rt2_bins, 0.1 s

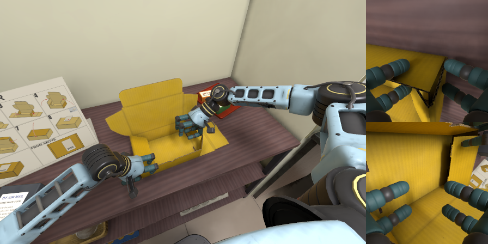R 472 -189 81, 3 73 -69, 1 69 73, 40, tips 19 -28 113, 19 28 112, -19 28 113, -19 -29 113. L 407 -12 36, 18 -38 -91, 11 93 -36, 39, tips 18 28 113, 19 -28 112, -19 -28 113, -19 28 113. Base. Camera 120 -34 576, 61 -28 -74, -42 -91 0

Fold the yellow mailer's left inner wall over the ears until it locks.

0 128 128 128 128 128 128 164 128 128 128 128 128 128 128 128 128 128 128 128 128 128 127 130 131 128 164 128 128 128 128 128 127 128 128 128 128 128 128 128 128 128
